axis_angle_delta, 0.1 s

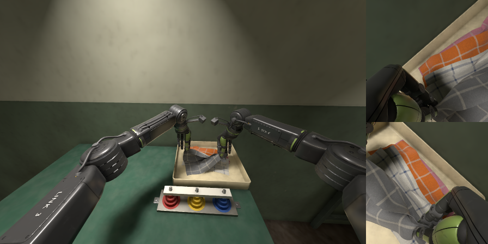R 608 -173 890, -36 6 -93, 93 15 -35, 0, tips 18 42 125, 22 54 127, 7 53 127, -12 47 122, -28 49 110. L 637 1 902, -26 -5 -97, -96 16 24, 0, tips 17 -40 125, 22 -51 126, 6 -49 124, -13 -47 122, -28 -49 109. Base. Camera 116 2 1308, 90 4 -44, 4 -100 0

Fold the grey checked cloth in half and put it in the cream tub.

right position: 0.5 0.1 0.2; rotation: -0.19 -0.98 0.01 2.0; thumb: 0.3 3.9 -2.3; index: -0.3 -2.6 -1.3; middle: -0.2 -1.4 -0.8; ring: 0.0 0.0 0.0; little: 0.0 0.0 0.0
left position: 0.5 0.2 0.3; rotation: -0.09 -1.00 0.00 1.5; thumb: 0.5 -4.2 -2.4; index: -0.4 2.5 -1.2; middle: -0.1 1.0 -0.6; ring: 0.0 0.0 0.0; little: 0.1 -0.1 0.0
base: 0.0 0.0 0.0
